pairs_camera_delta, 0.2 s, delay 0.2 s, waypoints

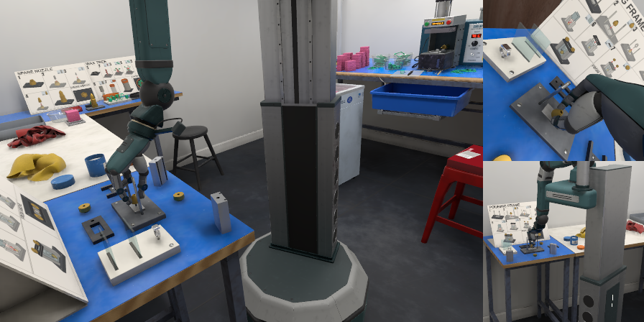R -244 80 695, 8 91 41, -73 34 -60, 6, tips 15 31 124, 16 60 126, 6 45 62. Base. Camera 1164, -10 -91 -39

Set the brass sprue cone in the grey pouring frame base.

position x=-1 y=+9 z=+4 grip=-6 thumb thumb_x=+1 thumb_y=+8 thumb_z=-2 index index_x=+1 index_y=-9 index_z=-3 middle middle_x=+0 middle_y=+0 middle_z=+0 | base forward=+0 left=+0 turn_left=+0.0
